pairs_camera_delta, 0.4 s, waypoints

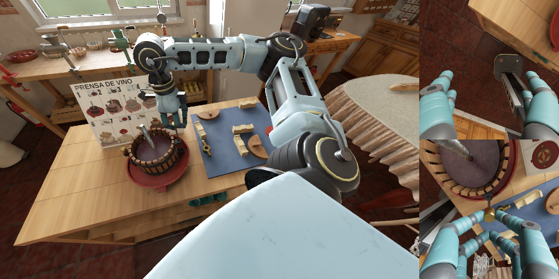R -105 -53 481, 11 62 78, 17 -78 60, 13, tips 19 -14 130, 19 15 131, -19 5 127, -19 -5 127. L -412 219 134, 0 62 79, 72 -55 43, 112, tips 19 66 131, 19 -66 131, -19 -66 131, -19 66 131. Base. Head -44 52. Camera 585, 0 -61 -79

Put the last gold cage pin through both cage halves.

R: position x=+0 y=+28 z=+38 rotation rx=+0.0 ry=-0.1 rz=+0.0 grip=-13 thumb thumb_x=+0 thumb_y=+22 thumb_z=-10 index index_x=+0 index_y=-32 index_z=-20 middle middle_x=+0 middle_y=-22 middle_z=-14 ring ring_x=+0 ring_y=+21 ring_z=-14 | L: position x=-1 y=+0 z=+0 | base forward=+0 left=+0 turn_left=+0.0
